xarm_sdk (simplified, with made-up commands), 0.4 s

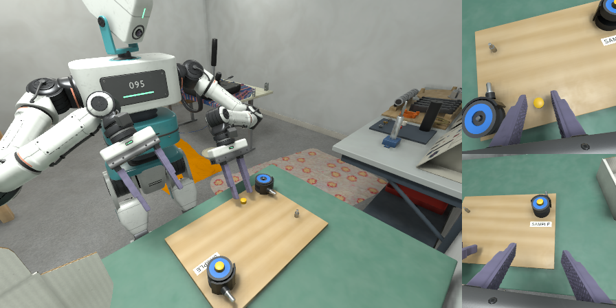R 472 -69 966, 54 21 -81, 5 -97 -22, 82. L 481 178 857, 51 -1 -86, -2 -100 0, 44. Camera 937 -164 1340, -72 48 -51, 57 82 -3
right.set_servo_cartesian([472.4, -68.6, 965.9, -164.9, -32.4, -5.1])
right.set_gripper_position(547)
left.set_servo_cartesian([480.9, 178.4, 856.9, -179.9, -31.0, -1.0])
left.set_gripper_position(289)

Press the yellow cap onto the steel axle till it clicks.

right.set_servo_cartesian([472.4, -68.7, 965.8, -164.9, -32.4, -5.1])
left.set_servo_cartesian([485.5, 181.0, 845.8, -180.0, -31.0, -1.0])
left.set_gripper_position(243)
